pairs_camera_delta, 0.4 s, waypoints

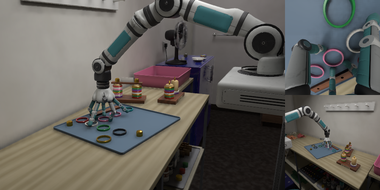R -180 110 1217, 1 96 26, -74 -17 65, 62, tips 0 -39 141, 111 -36 131, 23 32 141, -23 31 141, -113 -37 129. Base. Camera 443, 0 -96 -27

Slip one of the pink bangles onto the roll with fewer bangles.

position x=+1 y=+5 z=+1 grip=-6 thumb thumb_x=+0 thumb_y=+4 thumb_z=-4 index index_x=+2 index_y=-1 index_z=-2 middle middle_x=-2 middle_y=-3 middle_z=-4 ring ring_x=+3 ring_y=-3 ring_z=-4 little little_x=+0 little_y=+0 little_z=+1 | base forward=+0 left=+0 turn_left=+0.0
